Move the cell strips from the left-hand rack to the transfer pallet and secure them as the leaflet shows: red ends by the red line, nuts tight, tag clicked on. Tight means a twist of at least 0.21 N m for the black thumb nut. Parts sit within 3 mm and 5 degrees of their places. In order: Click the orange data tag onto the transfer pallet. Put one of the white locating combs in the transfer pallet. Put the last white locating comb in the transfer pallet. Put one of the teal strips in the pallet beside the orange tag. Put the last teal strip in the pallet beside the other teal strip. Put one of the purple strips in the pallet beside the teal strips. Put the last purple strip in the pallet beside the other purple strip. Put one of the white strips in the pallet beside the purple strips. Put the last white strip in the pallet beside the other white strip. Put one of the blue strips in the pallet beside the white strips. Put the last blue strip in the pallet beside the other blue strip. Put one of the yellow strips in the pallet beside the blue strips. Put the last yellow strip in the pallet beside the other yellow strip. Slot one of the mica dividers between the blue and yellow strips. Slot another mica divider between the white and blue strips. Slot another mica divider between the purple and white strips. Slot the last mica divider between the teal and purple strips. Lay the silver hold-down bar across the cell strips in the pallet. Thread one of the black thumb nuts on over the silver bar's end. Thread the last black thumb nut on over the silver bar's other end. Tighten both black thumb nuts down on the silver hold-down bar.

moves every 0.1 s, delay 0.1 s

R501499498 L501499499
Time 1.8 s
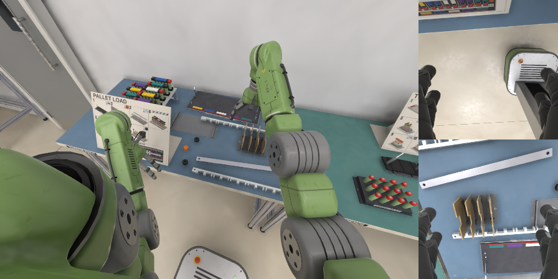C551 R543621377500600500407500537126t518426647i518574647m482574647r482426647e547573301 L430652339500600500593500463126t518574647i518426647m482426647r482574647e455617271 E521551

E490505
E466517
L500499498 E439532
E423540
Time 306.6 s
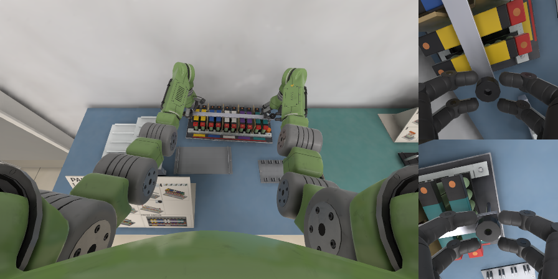C562 R583679380499600499599501486023t519481630i518519631m482519631r482481630e564607306 L475679388500600500468500405022t518519630i518481631m482481631r482519630e462612312 E500562

R499499498500469500500t500505500i500495500m500495500r500505500 L499499498501468500500t500494500i500506499m500505500r500495500
R499499499501489500500i500495500m500495500 L499499498501489500500m500505500r500495500
Rt500503500i500495500m500495500r500505500 Lt500497500i500505500m500505500r500495500
Rt500503500i500495500m500495500r500505500 Lt500502500i500504500m500505500r500495500
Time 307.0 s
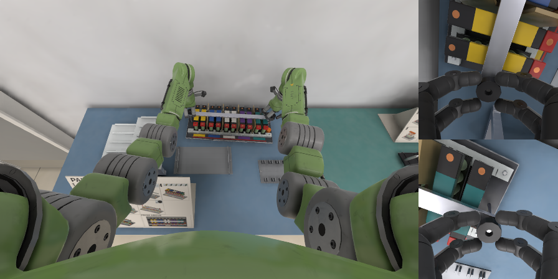C562 R583679380499600499594501534014t519485630i518515631m482515631r482485630e564605306 L475679388500600500517500401012t518514630i518486630m482485631r482515630e462613311 E500562

Lt500500499i500504498m500504498r500496498
R499499498t500503500 Lt500495496i500510493m500509494r500491494
Rt500501499i500495497m500495497r500505498 Lt500493496i500511492m500510493r500490493
Rt500505496i500489493m500489493r500511494 Li500512493
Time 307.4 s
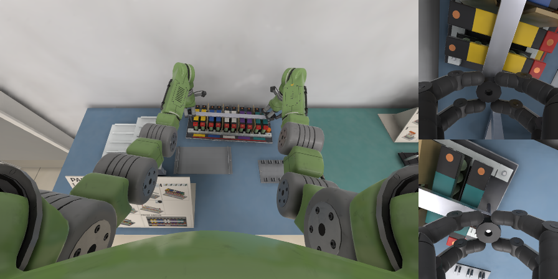C562 R583679380499600500594501534007t519488631i518511631m482511631r482489631e564605306 L475679388500600500516500401010t518513629i518488630m482491628r482510629e461613311 E500562

Rt500503497i500491495m500491495r500508495 Lt500493497i500514492m500507496r500492495
Lt500492496i500515491m500509495r500490495
Ri500491495m500492495r500509495 Lm500510494r500490494
R498498498500504500500i500491494m500491494 L499498497500504500500t500494496i500513492m500508495r500492495
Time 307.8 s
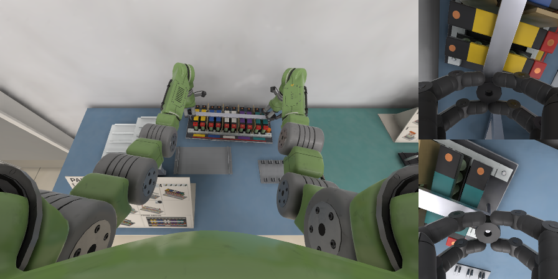C562 R583679380499600499594501534004t519490628i518510630m482510630r482489630e564605305 L475679388500600500516500401007t519512629i518488630m482493627r482508628e461613311 E500562

R498498498500523500500r500509494 L499498497500523500500i500512492m500507495r500493495
R498498498500543500500m500492495r500509495 L499498497500543500500i500513492r500492495
R498498498500553500500i500492495 L499498497500553500500m500508495
R498498498500555500500 L499498497500555500500
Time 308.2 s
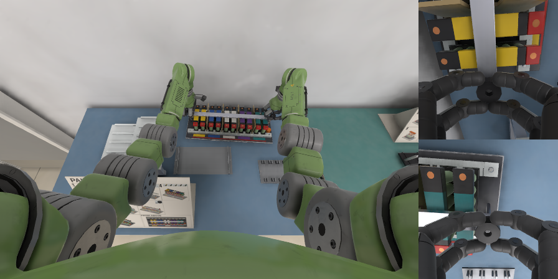C562 R583679380499600499600501491004t519490628i518510630m482510630r482489630e564606305 L475679388500600501473501404007t519511628i518488630m482493627r482508628e461613311 E500562

R498498498500555499500 L499498497499555500500m500507496
R498498498500555499500 L498498497499555500500t500496497i500512493r500493496
R498498498501555500500t499504499i500490495m500490495r500511495 L498498497500556500500m500506496
R499498498501555500500 L498498497500556500500r500494496
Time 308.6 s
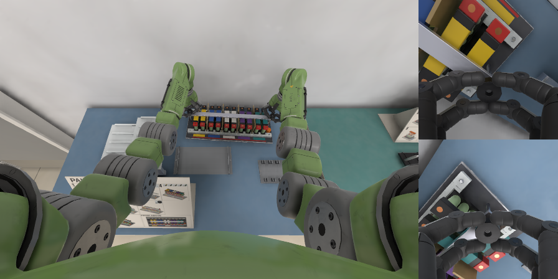C562 R583679379499600500561501421004t519490628i518510630m482510630r482489630e564609304 L475679388501600499411500455007t519511628i518488630m482493627r482508628e461612311 E500562

R499498498500555500500 L498498497500555500500i500511493
R499498498499555500500t500503498r500510495 L498498497500555500500
R499499498500554499500i500492495m500492495r500508495 L497498497501555500500
R499499498500555499500t500502499i500493496m500493496r500507496 L497498498501556500500
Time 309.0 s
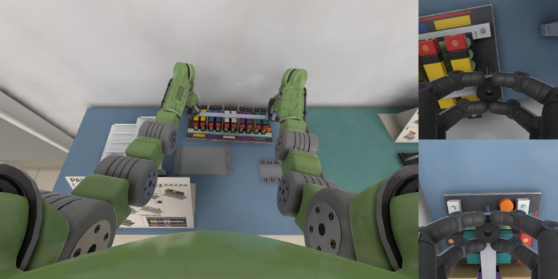C562 R583679379499600501482500402004t519490629i518510631m482510631r482489631e564612304 L476679388500600499406501535007t519511628i518488630m482493627r482508628e461611312 E500562

R499499498500555500500i500494497m500494497 L497498498500555500500
R499499498500555500500t500501500r500506497 L497498498500555500500
R499499498500554500500 L497498498501555500500
R499499498500554500500i500495497m500495497 L497498499501556500500
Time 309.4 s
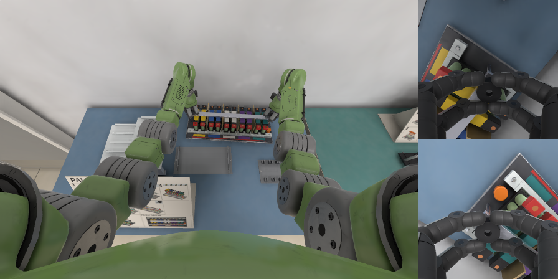C562 R583679380500600501416501446004t519490629i518510631m482510631r482489631e563614304 L476679388500600499462501593006t519511628i518488630m482493627r482508628e462610312 E500562

R499499498500555500500 L497498499501556500500i500511493
R499499498500555500500 L497498499501555500500r500493496
R499499498500555500500r500505497 L497498499501555500500
R499499498500555500500 L497498499500555500500
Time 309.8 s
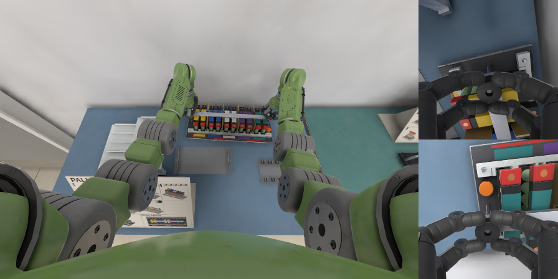C562 R583679380501600500403501526004t519490629i518510631m482510631r482489631e563615304 L476679388499600500543501590006t519511628i518489630m482493627r482508628e462609312 E500562

R499499498500554500500m500496498 L498498500500555500500
R499499498500554500500 L498498500501556500500
R499499498500555500500 L498498499501556499500
R499499498500555500500r500505498 L499498499500555499500
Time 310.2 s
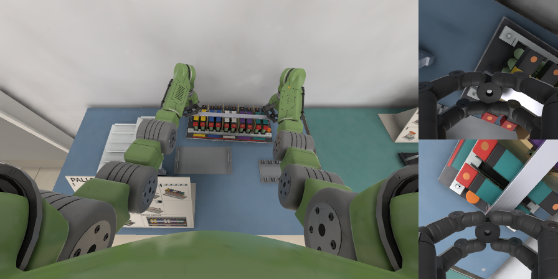C562 R583679380501600499453501589004t519490629i518510631m482510631r482489631e563616305 L475679388499600500596501529006t519511628i518489630m482493627r482508628e462608312 E500562

R499499498500555500500i500496498 L499498499500555500500
R499499497501555500500t500500499i500497498m500497498r500504498 L499498499500555500500i500511493m500506496
R499499497501554500500t500500499i500499500m500499500r500501500 L499498499500554500500t499499499i500507495m500502498r500497498
R499499498500550500500t500499500i500501500m500501500r500499500 L500498498500551499500t499504502i500499499m500494502r500505501
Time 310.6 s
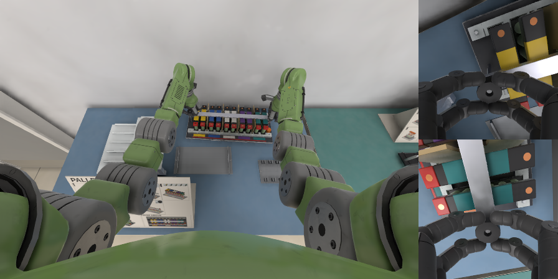C562 R583679380500600499534501594004t519490629i518510631m482510631r482490631e564616305 L475680388500600500586501449006t519511628i518489630m482493627r482508628e462606312 E500562

R499499498500532500500t500499501i500501500m500501500r500498500 L500498498500532499500t500507503i500493501m500489503r500510503
Rt500498501i500502500m500502500r500497500 L500498497500511500500t500508503i500491501m500488503r500512503
Rt500497500i500503500m500502500r500497500 L499499498r500511503
Rt500494500i500508500m500506499r500494500 Lt500502500i500497501r500505501
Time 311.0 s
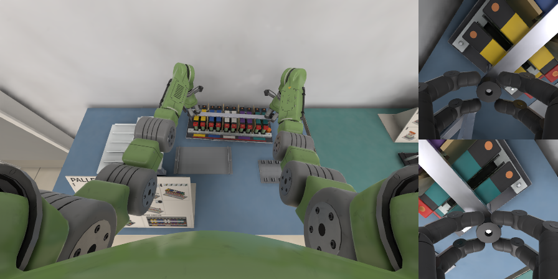C562 R583679380500600499567501574007t519488630i518511631m482512631r482487631e564617305 L476679388500600501560501420020t519519631i518482630m482483630r482517630e462605312 E500562

Rt500494501i500510500m500508500r500494500 Lm500499501r500501501
Rm500506500 Lt500499500r500499500
Ri500502500m500502500
hold
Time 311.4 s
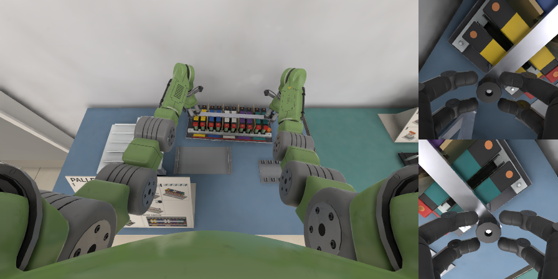C562 R583680380500600499567501575023t519482631i518521631m482519631r482481631e564617305 L475679388500600501561501420022t519519631i518481631m482481631r482520631e462605312 E500562

hold
Ri500499500
R499499499500487500500 L499499498500487500500
R499499499500464500500 L499499498500464500500
R499498498500447500500 L500499498500448500500
R499498498500442500500 L500499498500442500500
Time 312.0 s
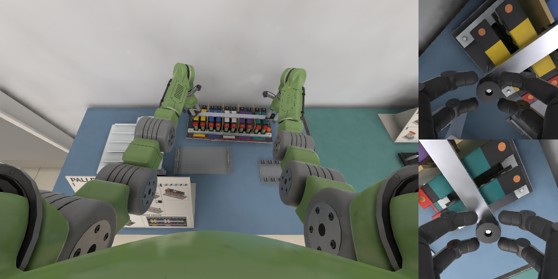C562 R583680380500600499546501589022t519481631i518519631m482519631r482481631e564616305 L475679388500600501579500438022t519519631i518481631m482481631r482520631e462605312 E500562

R499499498500441500500 L499498499500441500500
R499499498500441500500 L499499498501442500500
R499499499500441500500 L499500498501442500500
R499498499500441500500 L499499498500442500500
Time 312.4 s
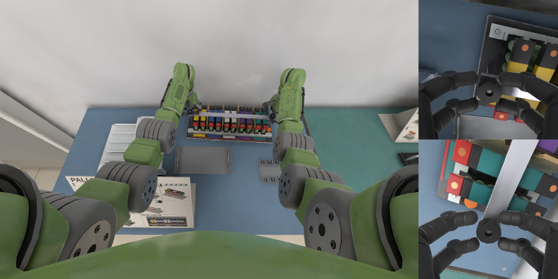C562 R583679380501600499460501592022t519481631i518519631m482519631r482481631e564616305 L475679388499600500598500521022t519519631i518481631m482481631r482520631e462608312 E500562

R499498499500442500500 L499499498500442500500
R499499498500442500500 L499499498500442500500
R499500498500441500500 L499499498500442500500
R499498499500441500500 L499499499500442500500
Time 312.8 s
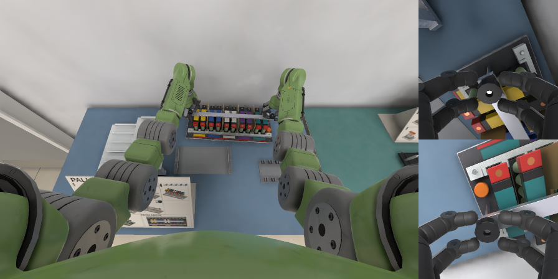C562 R583679380501600500407501537022t519481631i518519631m482519631r482481631e564615304 L475679388499600500555500583022t519519631i518481631m482481631r482520631e462609312 E500562

R499498499500442499500 L500499498500442500500
R499499498500441500500 L500498499501442500500
R499499498500441500500 L499499498500442500500
R500498498501442500500 L499499498500442500500
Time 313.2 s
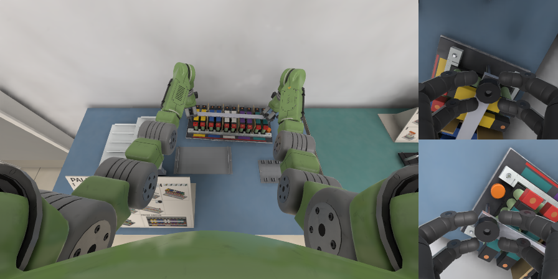C562 R583679380500600500419500442022t519481631i518519631m482519631r482481631e564614304 L476679388499600500461500592022t519519631i518481631m482481631r482520631e462610312 E500562

R499498499500442500500e501491502 L499499498500442500500e500500503
R499499499500441500500 L499499498500442500500
R499499498500441500500 L499499499500442500500
R500499498501442500500 L499499498500442500500
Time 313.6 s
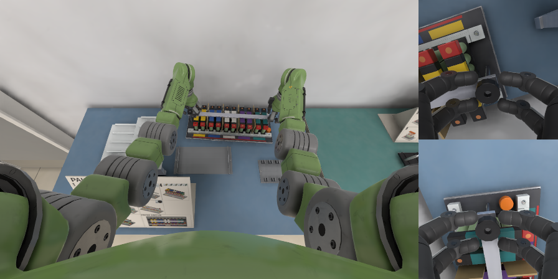C562 R583679380499600500494500400022t519481631i518519631m482519631r482481631e564612305 L475679388500600499404500528022t519519631i518481631m482481631r482520631e462611312 E500562

R500498499501441500500 L499499498500442500500
R499498498500441500500 L499499498501442500500
R499498499500441500500 L499499498501442500500
R499499499500441500500 L499499498500442500500
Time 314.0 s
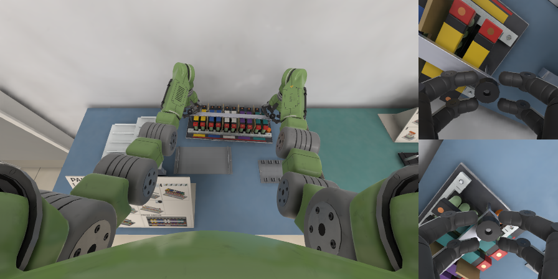C562 R583679380499600500574501432022t519481631i518519631m482519631r482481631e564610305 L475679388500600500417500444022t519519631i518481631m482481631r482520631e461612312 E500562

R499499499500455500500t500505500i500495500m500495500r500505500 L499499499500455499500t500495500i500505500m500505500r500495500
R499499498500479500500e500493503 L499499498500479500500e499500502
Ri500495500m500495500r500505500 L499499498500495500500i500505500m500505500r500495500
Rt500503500i500495500m500495500r500506500 Lt500497500i500505500m500505500r500494500
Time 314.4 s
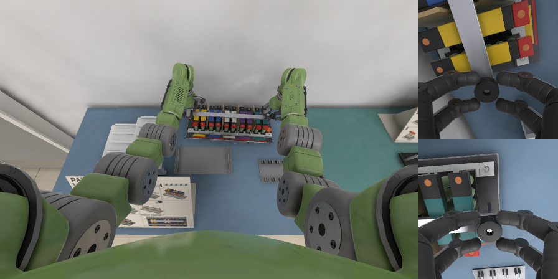C562 R583679380499600499599501489015t519485631i518516631m482516631r482484631e564606306 L475679388500600500466500406015t519515631i518484631m482484631r482516631e461613311 E500562

Ri500495500m500495500 Lt500497500i500505500m500505500
Rt500503500i500499500m500497500 Lt500497500i500501500
Rt500500499i500497498m500498498r500503498 Lt500499498i500505497m500504497r500496497
Rt500502497i500492495m500493495r500507495 Lt500496496i500510493m500509494r500492494
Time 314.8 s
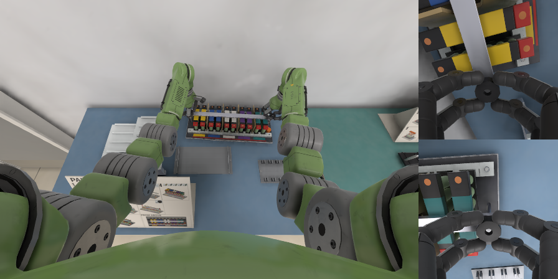C562 R583679380499600499599501489008t519488631i518512631m482511631r482489631e564606306 L475679388501600500466500406009t519512631i518487632m482489631r482511631e461613311 E500562

Rt500504496i500489494m500491494r500509494 Lt500494495i500513492m500511493r500489493
Ri500490494 Li500513492m500511493r500490494
Ri500490494r500509495 Lt500493497i500515492m500512493r500488494
Rt499504498i500489494m500491495r500510494 Lm500513493
R498498499501511500500i500488493m500490494 L499498497500511500500t500494497m500511494r500489494
